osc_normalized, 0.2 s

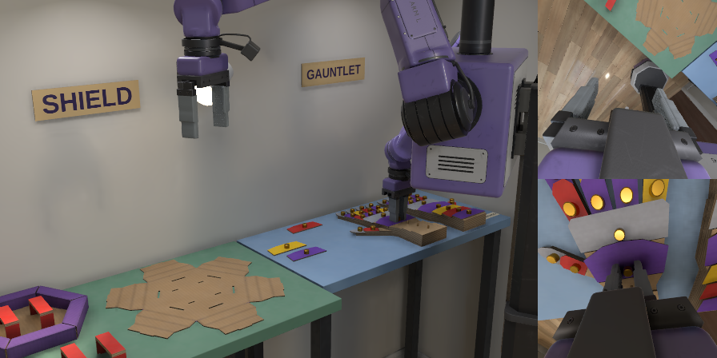R 300 -446 40, 0 0 -100, -47 -89 0, 23. L 445 383 467, 0 0 -100, 0 -100 0, 94. Base. Camera -134 1314 687, 42 -86 -28, -90 -44 -2

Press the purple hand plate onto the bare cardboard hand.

[0.005, 0.004, 0.026, 0.000, 0.000, 0.000, 0.37, 0.000, 0.000, 0.000, 0.000, 0.000, 0.000, -1.00, 0.000, 0.000, 0.000]
